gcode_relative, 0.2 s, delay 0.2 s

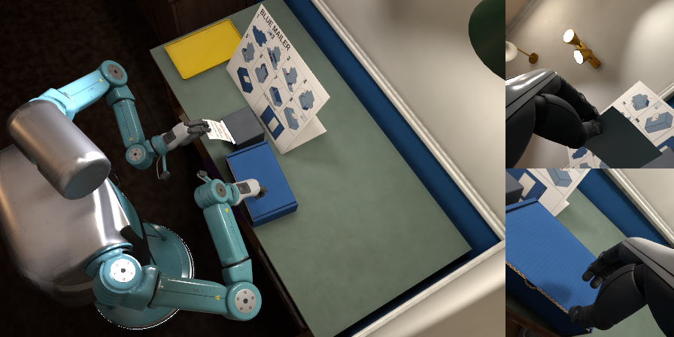R 473 -145 134, 4 -1 -100, 99 -11 4, 39, tips 15 20 124, 21 74 125, 4 74 125. L 463 101 186, 90 -4 -43, -43 2 -90, 0, tips 15 -42 122, 21 -50 125, 6 -52 125. Base. Camera 250 -521 1407, 21 33 -92, 86 -51 1

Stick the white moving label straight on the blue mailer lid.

T1 G91 G1 X13.7 Y-0.6 Z-0.1 A-0.5 B0.0 C8.1 S31.7
T1 M100 (thumb) 0.0 -2.0 -0.4
T1 M100 (index) 0.0 0.4 -0.5
T1 M100 (middle) 0.0 -0.7 0.5
T2 G91 G1 X9.2 Y-43.8 Z-2.3 A-0.2 B-3.0 C-1.0 S0.0
